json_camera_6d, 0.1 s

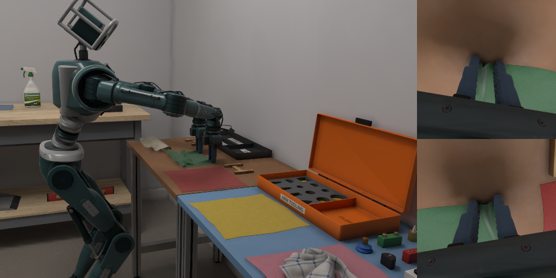R 17 94 1872, -2 97 23, 37 22 -90, 21. L -45 56 2025, -2 97 23, 37 22 -90, 21. Base. Camera 526, 3 -97 -23
{"right": {"position": [0.017, 0.094, 1.872], "rotation": [0.927, -0.065, 0.369, 0.374, 0.224, -0.900], "gripper": 0.021}, "left": {"position": [-0.045, 0.056, 2.025], "rotation": [0.929, -0.066, 0.364, 0.370, 0.218, -0.903], "gripper": 0.021}, "base": [0.000, 0.000, 0.000]}

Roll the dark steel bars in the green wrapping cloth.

{"right": {"position": [0.016, 0.099, 1.874], "rotation": [0.927, -0.059, 0.369, 0.373, 0.224, -0.900], "gripper": 0.019}, "left": {"position": [-0.045, 0.061, 2.025], "rotation": [0.929, -0.063, 0.366, 0.370, 0.220, -0.903], "gripper": 0.019}, "base": [0.000, 0.000, 0.000]}
